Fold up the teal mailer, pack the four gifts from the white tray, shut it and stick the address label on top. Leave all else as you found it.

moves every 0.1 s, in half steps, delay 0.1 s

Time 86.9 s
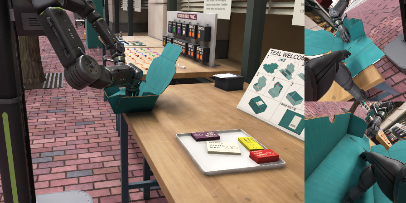C517 R475611595501600502490498599080t513468588i517610590m503611590r489611587l474606569e443555508 L457604672502600494465506593081t513531589i518390590m503389590r490389588l474394569e406503703

L607508533
Rt500505505 L622510537
L617508530
L601506520
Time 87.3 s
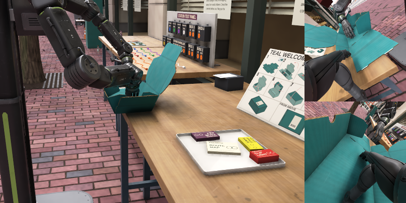C517 R475611595501600502490498599080t512468588i517610590m503611590r489611587l474606569e443555508 L470605676502600494465506593081t513531589i518390590m503389590r490389588l474394569e414509698

L576504494
Rm499482508 L555502466
L534500445
Rm499481508 L517498435502500499500
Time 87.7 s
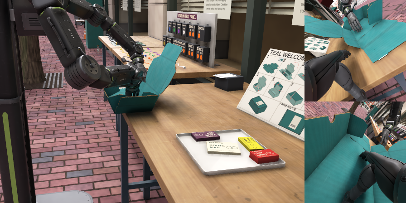C517 R475611595501600502490498599080t513468588i517610590m503611590r489611587l474606569e443555508 L484606677501600494465506593081t513531589i518390590m503389590r490389588l474394569e424514690

L487496442
L456494452
L427490456
L411486450
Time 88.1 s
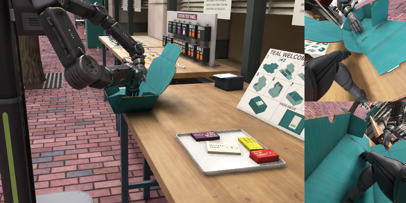C517 R475611595501600502490498599080t513468589i517610590m503611590r489611587l474606569e443555508 L483605668502600495465505593081t513531589i518390590m503389590r490389588l474394569e424512691

L413482434500496500500e460454538
L423482417500492500500e472458526
Rt500506504 L440486402500480500500i501500499e491466513
L455494395498470501500e502476504
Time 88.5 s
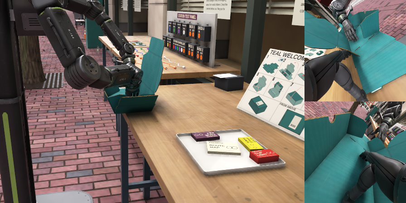C517 R475611595501600502490498599080t513468589i517610590m503611590r489611587l474606569e443555508 L471603659502600496463505593081t513531589i517391591m503389590r490389588l474394569e417505697

L470502400498460501500i502499498
Rm500481509 L481508405498454501500i502498498
Rt500506505 L493516413500450500500i500499500
Rm500480509 L503522420500450500500
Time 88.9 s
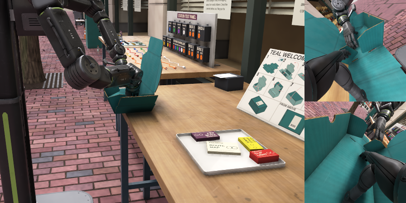C517 R475611595501600502490498599080t513468588i517610590m503611590r489611587l474606569e443555508 L465603644503600496446505584081t513531589i518390589m503390591r490389588l474394569e419503697

L513524432500454500500
L517522446500462500500
L515514465500474500500
L509508481
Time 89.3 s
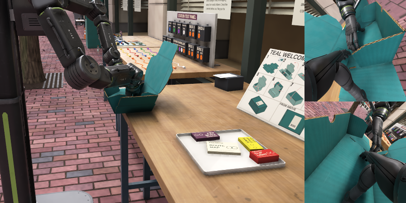C517 R475611595501600503490498599080t513468588i517610590m503611591r489611587l474606569e443555508 L466606633504600496426505568081t513531589i518390590m503389591r490390588l474394569e423508693

Rt499506505 Lr499498499
Rm499480508
L494498507500504500500
L486494517500508500500
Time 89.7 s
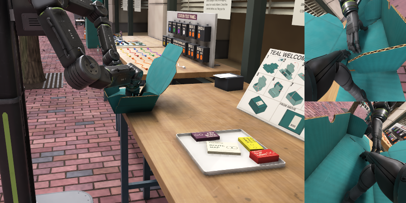C517 R475611595501600503490498599080t513468588i517610590m503611591r489611587l474606569e443555508 L467607630504600497422505563081t513531589i518390590m503389591r490389588l474394569e424510692

L474488534500516500500
L461482549500520500500
Rm499479508 L452480568500524500500
L445478582499524498500
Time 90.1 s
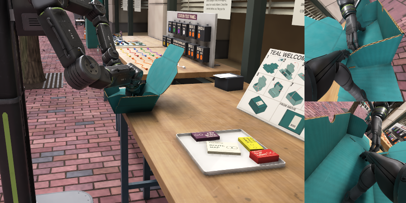C517 R475611595501600503490498599080t513468588i517610590m503611591r489611587l474606569e443555508 L464606635504600496427506568081t513531589i518390590m503389591r489388587l474394569e420508695

L447482586497522499500r500501500
L452484579497518499500
Rt500506506 L463488563498514501500
L472492546
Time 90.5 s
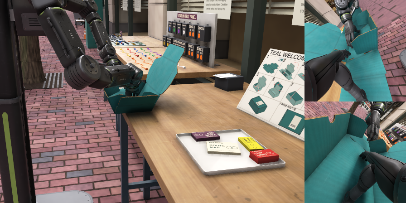C517 R475611595501600503490498599080t512468588i517610590m503611591r489611587l474606569e443555508 L456603647505600495436507576081t513531589i518390590m503389591r489389587l474394569e408504702

Rm500480508 L484496527500506500500
hold
hold
hold
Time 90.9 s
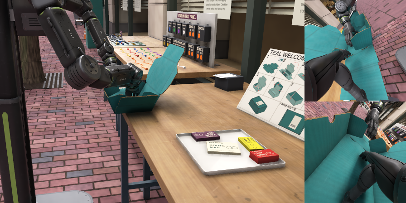C517 R475611595501600502490498599080t513468589i517610590m503611591r489611587l474606569e443555509 L452602653505600494439508579081t513531589i518390590m503389591r489389587l474394569e402502704

hold
L486500504498496501500
Rt500507505 L468500508497490499500
L439502517493482499500
L419504519490474498500
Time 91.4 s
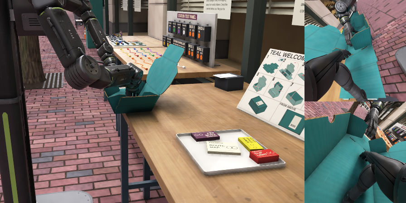C517 R475611595501600502490498599080t513468589i517610590m504611591r489611587l474606569e443555509 L450602654505600493438508578081t513531589i518390590m503389591r489389587l474394569e400502705

L414506519488474499500
L426506516490476498500
L438506513490478498500
L445506510490480498500
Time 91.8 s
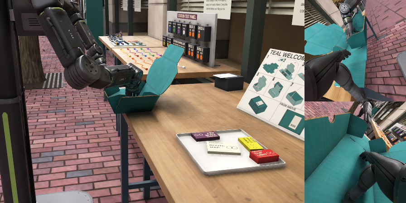C517 R475611595501600503490498599080t512468588i517610590m503611591r489611587l474606569e443555508 L438603656507599488428513568081t513531589i518390590m503389591r489389587l474394569e382506707

L450508505490482498500
L455510498489482496500
L461514491487482495500
L463516486486480493500
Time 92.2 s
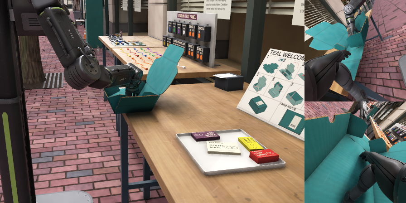C517 R475611595501600503490498599080t512468588i517610590m503611591r489611587l474606569e443555508 L430604657509598484422517560081t513531589i518390590m503389590r489389587l474394569e369509705

L460520481481476491500
L454526471477470488500
L449530464472466486500e405556440
L444532459471462485500e405558431
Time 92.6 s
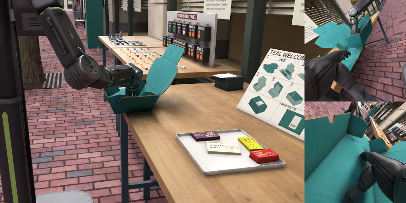C517 R475611595501600503490498599080t512468588i517610590m503611591r489611587l474606569e443555508 L425607654516596475417526548081t513531589i518390590m503389590r489389587l474394569e358515700

Rm500480509 L445534457469462485500e413558425
Rt501507506 L451538454469462485500e422560419
L467550456468464484500e445572417
L487566457472468482500
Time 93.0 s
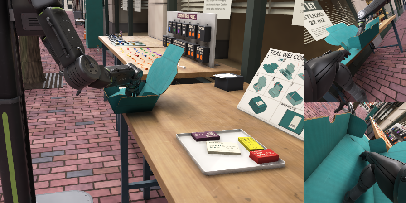C517 R475611595501600503490497599080t512469588i517610590m503611591r489611587l474606569e443555509 L416612647529589464412539526081t513531589i518390590m503389590r489389587l474394569e344524690

L510582465475474483500
L529590467479478483500
Rm501480508 L545576473483484488500
L558550478
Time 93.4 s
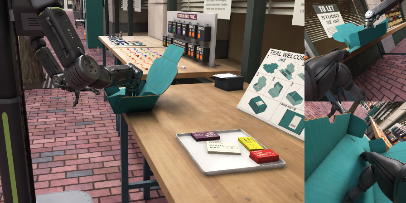C517 R475611595501600503490497599080t512468588i517610590m503611591r489611587l474606569e443555509 L416623642544579458414550505081t513531589i518390590m503389590r489389587l474394569e342538677

L570522484
L578504489499498498500
L573488496502504499500
L557472505502514499500
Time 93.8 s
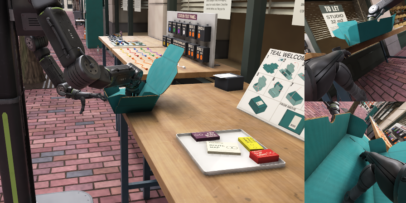C517 R475611595501600503490497599080t512468588i517610590m503611591r489611587l474606569e443555509 L426629639548576456415553499081t513531589i518390590m503389590r489389587l474394569e348547671

L539456518506526499500
L527442525508536499500
L519442531513542500500
Rt502507506 L516448530519546502500
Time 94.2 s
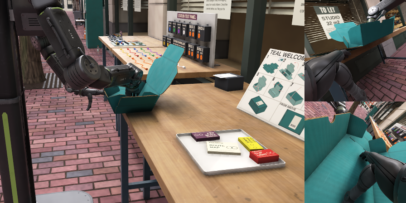C517 R475611595501600503490497599080t513468588i517610590m503611591r489611587l474606569e443555509 L433623640544577453416554509081t513531589i518390590m503390591r489389587l474394569e353545678

Rm501480507 L516456530523546503500
L520460528525546502500
Rm500480507 L523462527525546502500
L528462523525546502500
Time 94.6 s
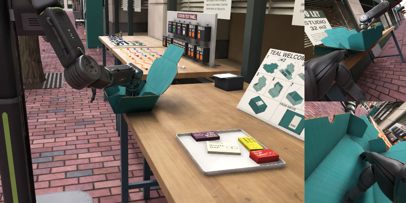C517 R475611595501600503490497599080t513468589i517610590m504610591r489611587l474606569e443555508 L436616645532582452421551535081t513531589i518390590m503390591r489389587l474394569e362535691

L533462520527544501500i500499499
Rt501507505m500483507 L537462518526544499500
Rm500485507 L539462513528542498500
Rm500486508 L543462507530542499500
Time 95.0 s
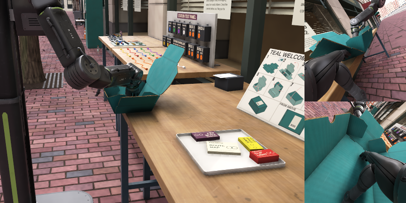C517 R475611595501600503490497599080t513469589i517610590m504607591r489611587l474606569e443555508 L440611648521588458433544559081t513531589i518391590m503390591r489389587l474394569e372527698

L545462502532542498500i500498499
Rt500507506m499487508 L548462498532540498500i500498499
R498518495492500501500m499488507 L549462491533540500500i500498499m501498500
Rm499488507 L552460479533538505500
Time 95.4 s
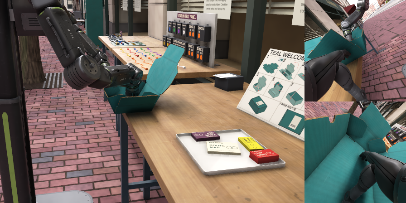C517 R475611595501600503490497599080t513469589i517610590m504608592r489611587l474606569e443555508 L446605649514594469449533579081t513531589i518390590m503390591r489389587l474394569e381521702

Rm499489507 L553462472533534509500
L549468467531528510500m500499499
Rm499490507 L539476474524520509500i500499498m499499499
Lm499500499
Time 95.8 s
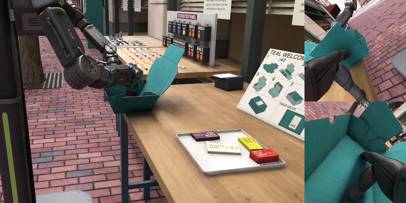C517 R475611595501600503490497599080t513469589i517610590m504608592r489611587l474606569e443555508 L453600646506599484465517592081t513531589i518390590m504389591r489389587l474394569e393516703

Rm499491506 L505498496503502501500
L488508508490492498500
Rm499492506 L472518520481484493500m499498499
L460528527474476490500i500498499
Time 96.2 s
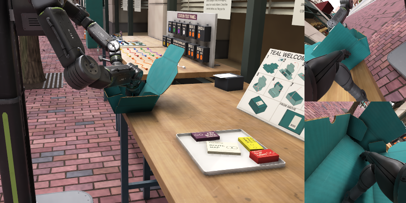C517 R475611595501600503490497599080t513469589i517610590m504608592r489611587l474606569e443555508 L455598645504599489468512594081t513531589i518390589m504390591r489389587l474394569e397514702

Rm499493505 L453534528470468492500
Rt501506504 L451538522469464494500m500501500
Rm499493505 L454538514469462499500
Rm499494504 L455538507470462501500
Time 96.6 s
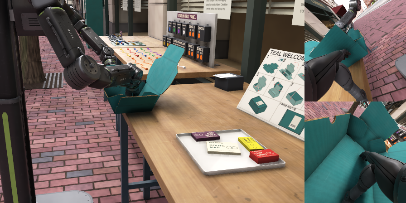C517 R475611595501600503490497599080t513469589i517610590m504608592r489611587l474606569e443555508 L449603649511596475456527585081t513531589i517389589m503389590r489389587l474394569e386518703

Rt501505504 L452534506472462502500
Rm499495504 L447530509477462502500i500500501
Rt501504504 L437522516486462504500
L426514521495466504500i500501501
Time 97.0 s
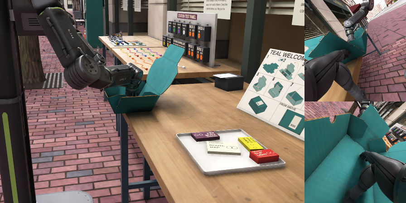C517 R475611595501600503490497599080t513470589i517610590m504609591r489611587l474606569e443555508 L442608649516591463440539569081t513531589i517389589m503390591r489389587l474394569e376523701

Rm499496504 L416504523505468506500
L409496522510472507500
Rt501504504 L405488517513476509500
Rm499497504 L399480511517480512500
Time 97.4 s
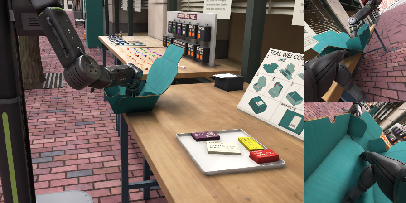C517 R475611595501600503490498599080t513469589i517610590m503609591r489611587l474606569e443555508 L429609653521592466427538557081t513531589i517390590m503390591r489389587l474394569e364520700

L408476505517486512500
Rm499498504 L425478499516492510500
Rt501504503 L449486499512496508500
hold
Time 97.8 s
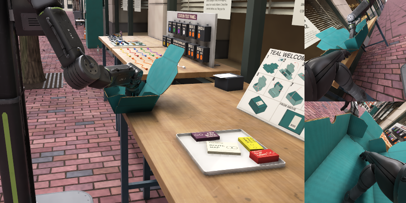C517 R475611595501600502490498599080t512469590i517610590m503609591r489611587l474606569e443555508 L415606655518595475420529552081t513531589i517390590m503390591r489389587l474394569e356510702

Rt502504503m499496504 L488498499
hold
Rm500493504
hold
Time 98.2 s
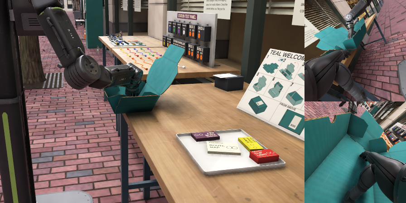C517 R475611595501600502490498599080t512469589i517610590m502614590r489611587l474606569e443555508 L411605655517596479419526553081t513531589i517390590m503390591r489389587l474394569e355507702

Rt502504504m500492505 Li500501501m500500501r500501501l500501501
R500506496m501491505 L501500497496496502500t500494505i500507505m500506505r500506505l502505506
R499492494 L503502497490492502500t500490508i500512509m500511509r500512509l502509510
R500466491m501490505 L505504496486488502500t500489509i500512509m500512509r500511509l502509509
R500432487m501490505 L506504493481484502500i500505504m500505504r500504503l501504504
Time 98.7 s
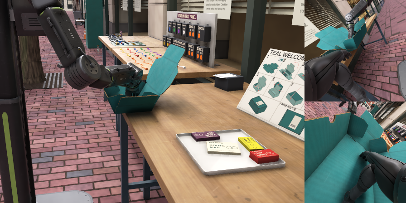C517 R475611595501600501490499599080t513469589i517610590m503613590r489611587l474606569e443555508 L411605655517596477418526551081t513527593i517396595m503395595r489395592l476399575e355507702

R500396485t500501500m500495502 L505504491479482503500t500496503i500503502m500504502r500504503l500503502
R498368481t499497498m500504498 L504502489476478504500t500501500i500504502
R500358476501500502500t499497497m500506497 L504504489474478505500t500492502i500511504m500507502
R505356467502500504500m500506497e543450459 L508502490474478505500t500502498i501500500m500501501
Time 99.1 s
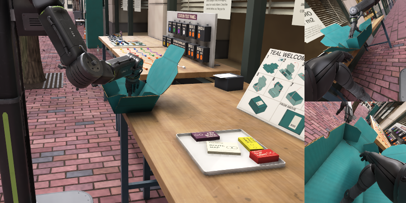C517 R475598593500600500490500600080t514471591i517610590m503605594r489611587l474606569e446552504 L412606654517593469413530540081t513519599i517403600m503402600r489402597l476405580e354510701

R514374448502500510500m500503498e542438443 L508504490474478505500t500497501i500499500
R524398423505502515500 L510502489474476505500t500489504i500503501m500502501
R535430394509504524500 L509502487474476505500t500501500i500498499m500499500
R543458373511506530500 L509500487474476505500l500500501
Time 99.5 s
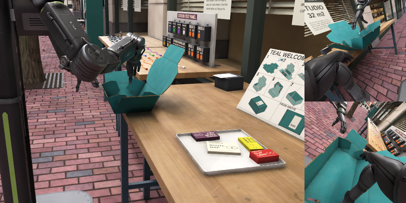C517 R477578586497600501491499600080t513469589i517610590m503611591r489611587l474606569e452544496 L414606652519589458408532525081t512515601i518406601m503404602r489403598l476405580e353513699

R550480359513508534500 L509500487474478505500t500507497
R552490353514510535500e477444420 L509500487474478505500
R554496352514510535500e483438429 L510500489474478505500
R554496352514510535500e496430438 L512500488474476505500
